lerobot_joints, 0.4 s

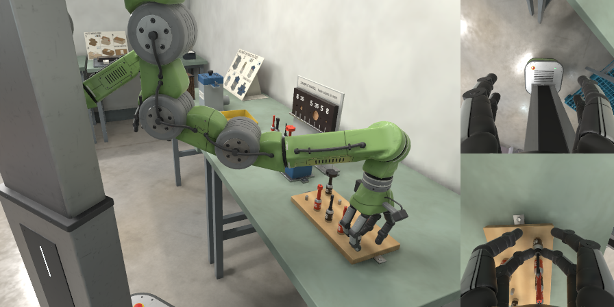R joints 69 -2 59 44 136 126 -74, 249 -626 60, 0 0 -100, -78 62 0, 45, tips 18 -31 147, 18 30 147, -18 13 142, -18 -12 142. L joints -27 -63 92 87 111 158 -132, 306 83 167, 0 0 -100, 0 -100 0, 126, tips 18 74 147, 18 -74 147, -18 -74 147, -18 74 147. Torso joints 755. Base. Camera -438 -663 588, 77 46 -44, 52 -86 0
{"right_j1.pos": 68.6, "right_j2.pos": -2.4, "right_j3.pos": 59.1, "right_j4.pos": 44.0, "right_j5.pos": 135.7, "right_j6.pos": 125.8, "right_j7.pos": -74.4, "right_grip.pos": 36, "right_thumb_x.pos": 18.4, "right_thumb_y.pos": -30.7, "right_thumb_z.pos": 146.5, "right_index_x.pos": 18.4, "right_index_y.pos": 30.1, "right_index_z.pos": 146.7, "right_middle_x.pos": -18.4, "right_middle_y.pos": 13.4, "right_middle_z.pos": 142.2, "right_ring_x.pos": -18.4, "right_ring_y.pos": -11.9, "right_ring_z.pos": 142.3, "left_j1.pos": -26.8, "left_j2.pos": -63.2, "left_j3.pos": 92.5, "left_j4.pos": 87.1, "left_j5.pos": 111.4, "left_j6.pos": 157.8, "left_j7.pos": -131.8, "left_grip.pos": 100, "left_thumb_x.pos": 18.4, "left_thumb_y.pos": 74.0, "left_thumb_z.pos": 146.6, "left_index_x.pos": 18.4, "left_index_y.pos": -74.1, "left_index_z.pos": 146.5, "left_middle_x.pos": -18.4, "left_middle_y.pos": -74.1, "left_middle_z.pos": 146.5, "left_ring_x.pos": -18.4, "left_ring_y.pos": 74.1, "left_ring_z.pos": 146.5, "t1.pos": 754.6, "forward.pos": 0.0, "left.pos": 0.0, "turn_left.pos": 0.0}

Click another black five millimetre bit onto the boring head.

{"right_j1.pos": 68.5, "right_j2.pos": -3.9, "right_j3.pos": 68.0, "right_j4.pos": 42.3, "right_j5.pos": 129.4, "right_j6.pos": 135.4, "right_j7.pos": -80.6, "right_grip.pos": 36, "right_thumb_x.pos": 18.4, "right_thumb_y.pos": -30.7, "right_thumb_z.pos": 146.5, "right_index_x.pos": 18.4, "right_index_y.pos": 30.4, "right_index_z.pos": 146.8, "right_middle_x.pos": -18.4, "right_middle_y.pos": -0.5, "right_middle_z.pos": 135.4, "right_ring_x.pos": -18.4, "right_ring_y.pos": 2.1, "right_ring_z.pos": 135.4, "left_j1.pos": -26.7, "left_j2.pos": -63.3, "left_j3.pos": 92.4, "left_j4.pos": 87.2, "left_j5.pos": 111.4, "left_j6.pos": 157.8, "left_j7.pos": -131.9, "left_grip.pos": 100, "left_thumb_x.pos": 18.4, "left_thumb_y.pos": 74.0, "left_thumb_z.pos": 146.6, "left_index_x.pos": 18.4, "left_index_y.pos": -74.1, "left_index_z.pos": 146.5, "left_middle_x.pos": -18.4, "left_middle_y.pos": -74.1, "left_middle_z.pos": 146.5, "left_ring_x.pos": -18.4, "left_ring_y.pos": 74.1, "left_ring_z.pos": 146.5, "t1.pos": 754.7, "forward.pos": 0.0, "left.pos": 0.0, "turn_left.pos": 0.0}
